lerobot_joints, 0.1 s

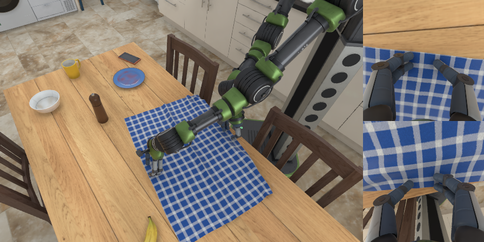R joints -60 33 49 37 -68 105, 328 334 780, 2 -1 -100, 57 -82 2, 40, tips 0 -29 146, 12 28 147, -12 28 146. L joints 35 40 36 41 -63 68, 659 565 780, 23 26 -94, 59 -80 -7, 40, tips 0 29 145, 12 -28 146, -12 -28 146. Torso joints 640. Camera 468 1002 1640, 9 -63 -77, -99 -14 0
{"right_j1.pos": -60.4, "right_j2.pos": 33.2, "right_j3.pos": 49.1, "right_j4.pos": 37.5, "right_j5.pos": -67.5, "right_j6.pos": 105.3, "right_grip.pos": 32, "right_thumb_x.pos": 0.0, "right_thumb_y.pos": -29.2, "right_thumb_z.pos": 145.7, "right_index_x.pos": 11.5, "right_index_y.pos": 27.8, "right_index_z.pos": 146.7, "right_middle_x.pos": -11.5, "right_middle_y.pos": 28.3, "right_middle_z.pos": 146.3, "left_j1.pos": 35.2, "left_j2.pos": 39.9, "left_j3.pos": 35.7, "left_j4.pos": 40.7, "left_j5.pos": -62.9, "left_j6.pos": 68.2, "left_grip.pos": 32, "left_thumb_x.pos": 0.0, "left_thumb_y.pos": 28.7, "left_thumb_z.pos": 145.2, "left_index_x.pos": 11.5, "left_index_y.pos": -28.0, "left_index_z.pos": 146.4, "left_middle_x.pos": -11.5, "left_middle_y.pos": -28.2, "left_middle_z.pos": 146.5, "t1.pos": 639.9}

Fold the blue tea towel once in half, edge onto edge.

{"right_j1.pos": -60.4, "right_j2.pos": 33.8, "right_j3.pos": 47.4, "right_j4.pos": 37.8, "right_j5.pos": -66.7, "right_j6.pos": 104.5, "right_grip.pos": 32, "right_thumb_x.pos": 0.0, "right_thumb_y.pos": -29.0, "right_thumb_z.pos": 145.7, "right_index_x.pos": 11.5, "right_index_y.pos": 27.7, "right_index_z.pos": 146.7, "right_middle_x.pos": -11.5, "right_middle_y.pos": 28.2, "right_middle_z.pos": 146.4, "left_j1.pos": 35.2, "left_j2.pos": 41.0, "left_j3.pos": 32.6, "left_j4.pos": 41.3, "left_j5.pos": -61.5, "left_j6.pos": 66.8, "left_grip.pos": 32, "left_thumb_x.pos": 0.0, "left_thumb_y.pos": 29.4, "left_thumb_z.pos": 145.4, "left_index_x.pos": 11.5, "left_index_y.pos": -28.3, "left_index_z.pos": 146.4, "left_middle_x.pos": -11.5, "left_middle_y.pos": -28.9, "left_middle_z.pos": 146.6, "t1.pos": 639.7}
